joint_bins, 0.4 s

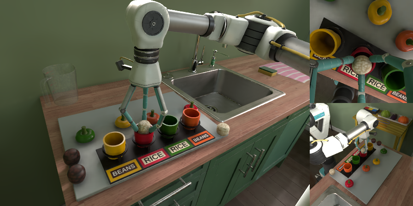R joints 99 12 -85 93 -84 96 -10, 439 100 91, 0 0 -100, 2 -100 0, 36, tips 0 -24 199, 22 13 199, -21 12 199. Torso joints 323. Camera 54 297 444, 73 -43 -53, -48 -88 6

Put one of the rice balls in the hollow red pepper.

128 128 128 128 128 128 128 55 128 124 128 134 131 129 122 131 129 128
